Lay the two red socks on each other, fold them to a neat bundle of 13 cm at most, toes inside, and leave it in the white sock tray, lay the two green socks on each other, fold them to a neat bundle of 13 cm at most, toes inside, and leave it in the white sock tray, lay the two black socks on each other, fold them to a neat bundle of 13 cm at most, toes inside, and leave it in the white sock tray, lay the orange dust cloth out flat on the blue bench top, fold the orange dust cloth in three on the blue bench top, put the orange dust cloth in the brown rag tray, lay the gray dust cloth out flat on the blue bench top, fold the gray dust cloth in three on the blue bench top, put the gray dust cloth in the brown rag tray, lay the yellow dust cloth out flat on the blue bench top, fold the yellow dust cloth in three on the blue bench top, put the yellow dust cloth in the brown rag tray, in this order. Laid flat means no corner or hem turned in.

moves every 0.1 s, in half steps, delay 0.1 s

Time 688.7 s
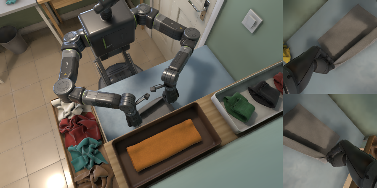C567 R483742321479590538544543421000t514543623i521549625m503552626r488547622l472549609e405688340 L529745352480590537456457579001t516465625i522448626m503450626r488453622l472451610e563700424

R510518481510500505500 L507512487510500505500
R508520483510500505500 L505514488510500505500
R508522485510500505500 L507514489510500505500
R507520487510500505500 L507514491510500505500
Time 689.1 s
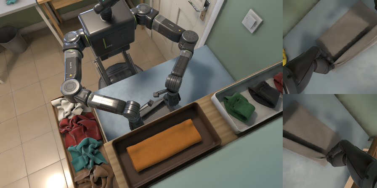C567 R486746317476586544542550425000t514544623i521549625m503552626r488547622l472549609e412691340 L530748349475586544458450576001t516465625i522449626m503450626r488453622l472451610e560701420

R505518488508500505500 L505514492508500505500
R503516492506500505500 L503512494506500503500
R502512496504500502500 L502506496504500500500
L500502498502500500500
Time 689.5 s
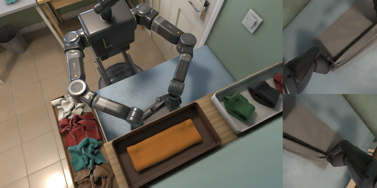C567 R487750314473583549540556428000t514544623i521549625m503552626r488547622l472549609e418694341 L531751347473583549460444573001t516465625i522449626m503450626r488453622l472451610e558703417

hold
hold
L500498502500500500500
hold
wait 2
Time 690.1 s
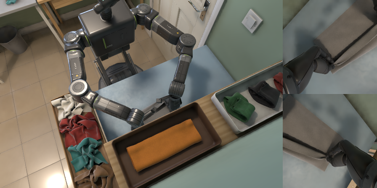C567 R487751314472582550540557428000t514544623i521549625m503552626r488547622l472549609e419694342 L532752347472582550460443572001t516465625i522449626m503450626r488453622l472451610e557703417

hold
hold
hold
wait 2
R498498502
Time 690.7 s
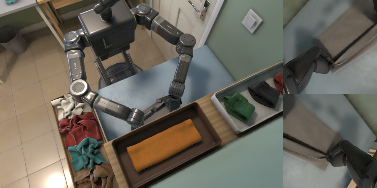C567 R487751314472582550540557428000t514544623i521549625m503552626r488547622l472549609e419694342 L531752347472582550460443572001t516465625i522449626m503450626r488453622l472451610e557703417

hold
hold
hold
hold
